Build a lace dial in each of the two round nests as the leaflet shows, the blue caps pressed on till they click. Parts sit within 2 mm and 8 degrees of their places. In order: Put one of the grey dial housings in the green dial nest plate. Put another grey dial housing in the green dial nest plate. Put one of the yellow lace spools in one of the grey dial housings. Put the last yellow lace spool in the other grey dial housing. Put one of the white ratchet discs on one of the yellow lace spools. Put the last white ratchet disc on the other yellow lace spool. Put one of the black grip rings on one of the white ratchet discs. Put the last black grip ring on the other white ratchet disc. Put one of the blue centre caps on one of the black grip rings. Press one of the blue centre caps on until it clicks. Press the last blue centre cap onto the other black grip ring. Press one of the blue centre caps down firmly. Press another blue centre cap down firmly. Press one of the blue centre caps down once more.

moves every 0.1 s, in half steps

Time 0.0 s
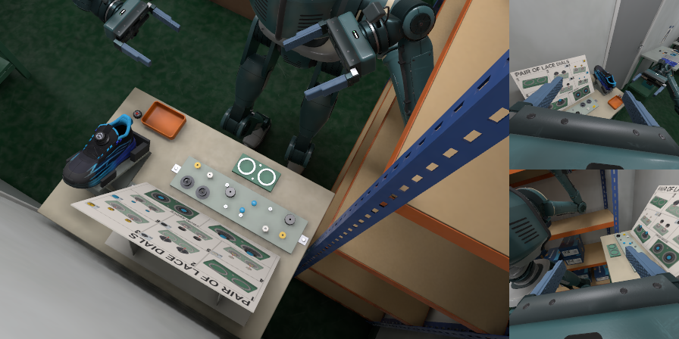C570 R451693399583522449448498414110e427726482 L523649352409529470472510595110e600694334

hold
B500499500
B499495499
B498489498
B497483498
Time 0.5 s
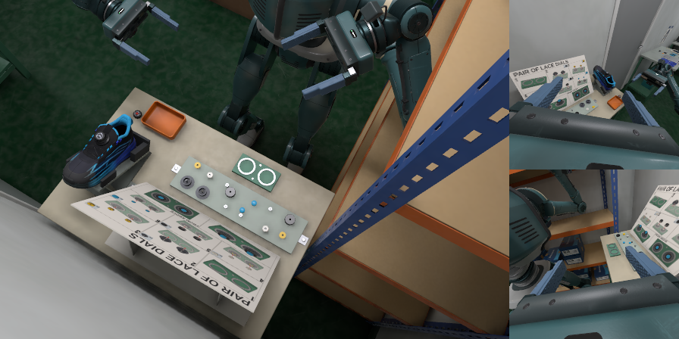C570 R449693400583522449448498415110e425726484 L522649353409529470472510595110e598694335

B496478497
B496474496
B495470496
B494467496
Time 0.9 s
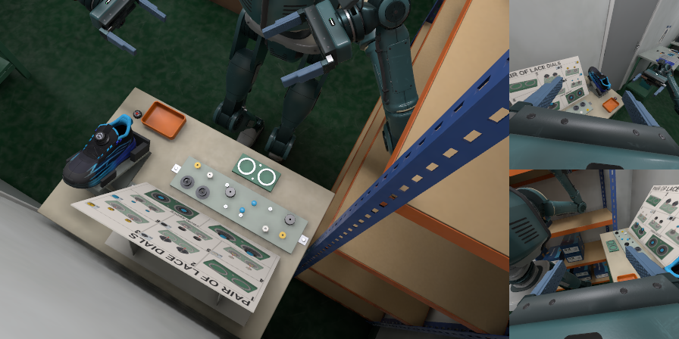C570 R440693407583522448447498415110e417726492 L512649360409529471473510596110e588694341

B494465495
B494464495
B494463495
B494463495
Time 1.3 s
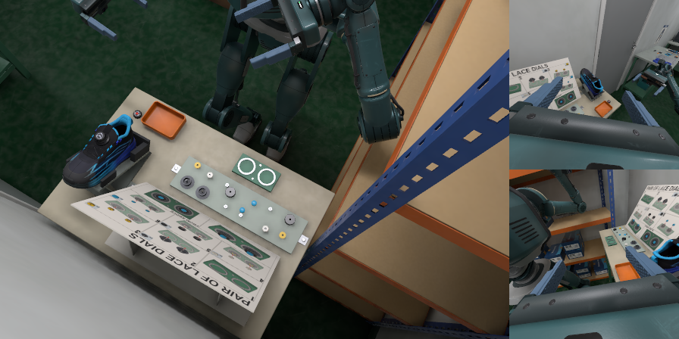C570 R427693418582522447446498416110e405726503 L498649369408529472474510596110e574694350

B494465495
B494467495
B494470495
B495473496
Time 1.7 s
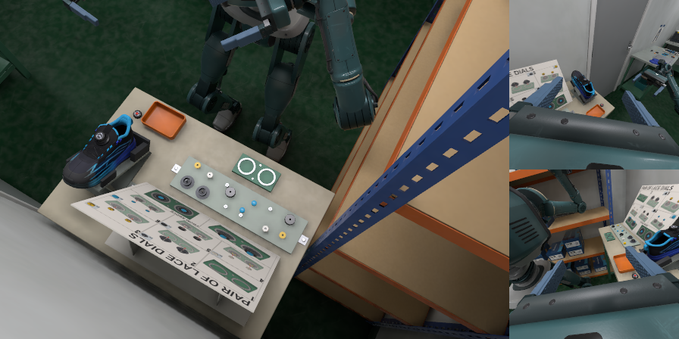C570 R415693429581522446445498417110e395726514 L485649379408529474476510596110e561694358

B496478497
B497482498
B498488498
B499493499
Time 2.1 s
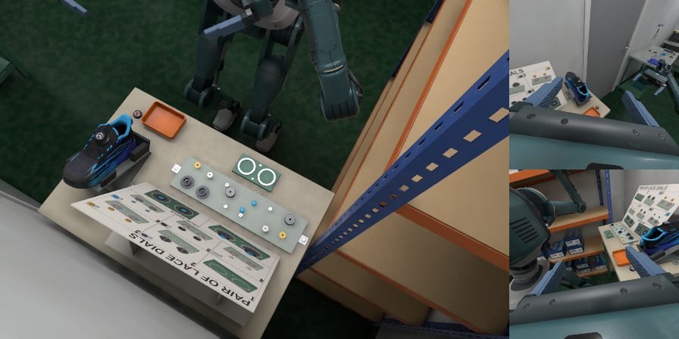C570 R409693435581522445444498417110e389726520 L478649385408529474476510597110e554694363

hold
hold
hold
hold
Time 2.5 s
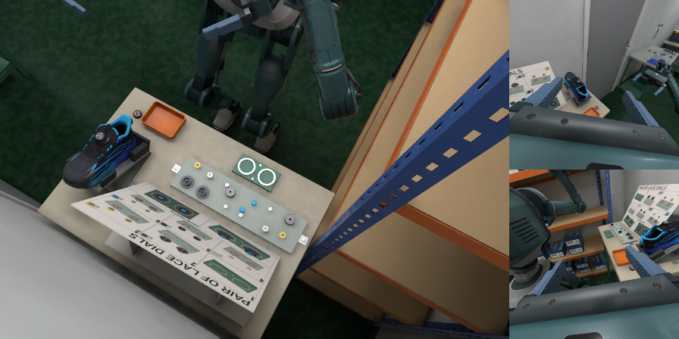C570 R408693435581522445444498417110e388726520 L478649385408529474476510597110e554694363

hold
L489514488508498497496
L477526475515494494487
L466538463521490492500
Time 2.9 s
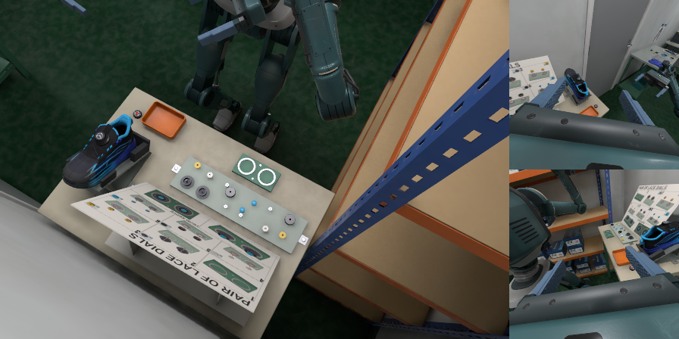C570 R408693435581522445444498417110e388726520 L475652381409533474474504596097e553695364

L461542456527488490491
L461544452528486487500
L463546448527482486492
L467548447524482483500
